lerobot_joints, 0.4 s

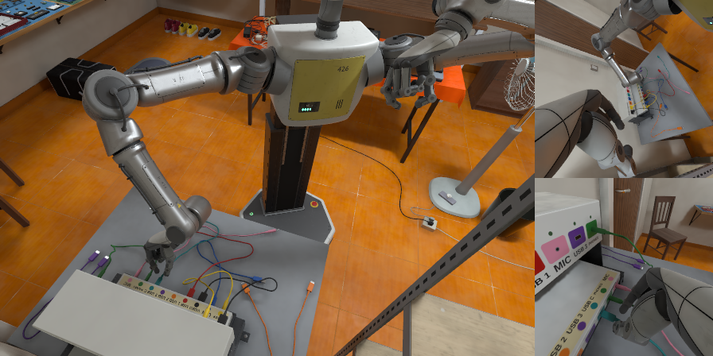R joints 80 84 -120 107 -127 68 7, 471 -562 75, 46 -11 -88, -47 -87 -14, 6, tips 16 34 134, 17 66 135, 7 48 81, -11 44 71. L joints 102 69 -45 139 107 -66 -3, 433 48 558, 52 -1 -85, 12 99 5, 16, tips 16 -28 122, 17 -74 124, 7 -47 80, -11 -44 72. Torso joints 769. Base. Camera 879 -369 923, -63 17 -76, 21 98 4
{"right_j1.pos": 80.2, "right_j2.pos": 83.5, "right_j3.pos": -119.6, "right_j4.pos": 107.3, "right_j5.pos": -126.7, "right_j6.pos": 68.3, "right_j7.pos": 6.5, "right_grip.pos": 6, "right_thumb_x.pos": 15.9, "right_thumb_y.pos": 34.4, "right_thumb_z.pos": 134.2, "right_index_x.pos": 16.7, "right_index_y.pos": 66.2, "right_index_z.pos": 135.0, "right_middle_x.pos": 7.0, "right_middle_y.pos": 47.6, "right_middle_z.pos": 80.6, "right_ring_x.pos": -10.9, "right_ring_y.pos": 43.9, "right_ring_z.pos": 70.9, "left_j1.pos": 102.4, "left_j2.pos": 69.4, "left_j3.pos": -45.0, "left_j4.pos": 138.9, "left_j5.pos": 106.8, "left_j6.pos": -65.6, "left_j7.pos": -2.5, "left_grip.pos": 16, "left_thumb_x.pos": 15.9, "left_thumb_y.pos": -27.8, "left_thumb_z.pos": 122.2, "left_index_x.pos": 17.4, "left_index_y.pos": -73.7, "left_index_z.pos": 123.8, "left_middle_x.pos": 7.1, "left_middle_y.pos": -46.8, "left_middle_z.pos": 80.1, "left_ring_x.pos": -10.9, "left_ring_y.pos": -43.8, "left_ring_z.pos": 71.6, "t1.pos": 769.4, "forward.pos": 0.0, "left.pos": 0.0, "turn_left.pos": 0.0}

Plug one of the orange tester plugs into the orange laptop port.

{"right_j1.pos": 85.8, "right_j2.pos": 82.7, "right_j3.pos": -117.2, "right_j4.pos": 114.0, "right_j5.pos": -112.1, "right_j6.pos": 83.6, "right_j7.pos": 20.9, "right_grip.pos": 7, "right_thumb_x.pos": 15.4, "right_thumb_y.pos": 33.8, "right_thumb_z.pos": 134.1, "right_index_x.pos": 16.3, "right_index_y.pos": 66.5, "right_index_z.pos": 135.4, "right_middle_x.pos": 7.0, "right_middle_y.pos": 47.5, "right_middle_z.pos": 79.9, "right_ring_x.pos": -10.9, "right_ring_y.pos": 43.9, "right_ring_z.pos": 70.4, "left_j1.pos": 102.3, "left_j2.pos": 69.4, "left_j3.pos": -45.0, "left_j4.pos": 138.8, "left_j5.pos": 106.7, "left_j6.pos": -65.5, "left_j7.pos": -2.6, "left_grip.pos": 16, "left_thumb_x.pos": 16.3, "left_thumb_y.pos": -28.0, "left_thumb_z.pos": 122.2, "left_index_x.pos": 17.7, "left_index_y.pos": -73.3, "left_index_z.pos": 123.8, "left_middle_x.pos": 7.1, "left_middle_y.pos": -46.8, "left_middle_z.pos": 80.2, "left_ring_x.pos": -10.9, "left_ring_y.pos": -43.8, "left_ring_z.pos": 70.8, "t1.pos": 769.4, "forward.pos": 0.0, "left.pos": 0.0, "turn_left.pos": 0.0}
